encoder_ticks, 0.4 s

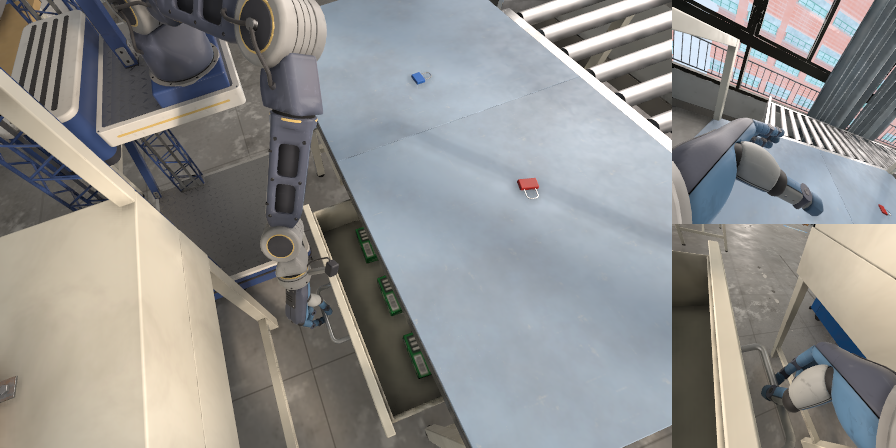R joints 54 82 -35 91 143 19 -43, 300 -716 694, 44 -19 -88, -74 -63 -24, 2, tips 17 26 105, 14 44 103, 5 37 57, -8 34 51. L joints -10 21 -8 143 -36 -62 95, 646 -19 1089, 28 -91 -30, -95 -32 6, 81, tips 13 10 103, 18 -89 104, 3 -89 105, -11 -90 102. Torso joints 573. Camera 341 -913 1395, 7 49 -87, 94 -33 -11
2660,2980,1646,3081,3675,2266,1557,2,17,26,105,14,44,103,5,37,57,-8,34,51,1938,2288,1957,3671,1637,1344,3124,81,13,10,103,18,-89,104,3,-89,105,-11,-90,102,573

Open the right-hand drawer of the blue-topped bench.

2699,3015,1575,3101,3663,2315,1538,0,14,48,97,17,31,97,6,37,55,-8,35,48,1938,2288,1957,3670,1637,1344,3124,81,13,10,103,18,-89,104,3,-89,105,-11,-90,102,573
